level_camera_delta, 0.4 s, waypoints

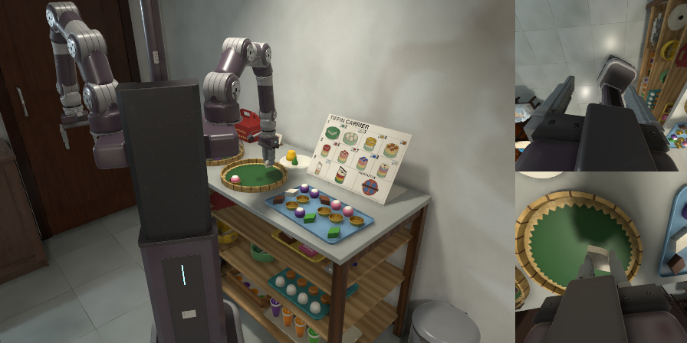R 32 701 1580, 0 100 -1, 59 -1 -81, 30. L -718 521 1406, 0 100 0, 90 0 44, 94. Base. Camera 790, -1 43 90, 100 3 0

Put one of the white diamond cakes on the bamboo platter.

R458517580501486500499 L500500500500500500500 B500500500
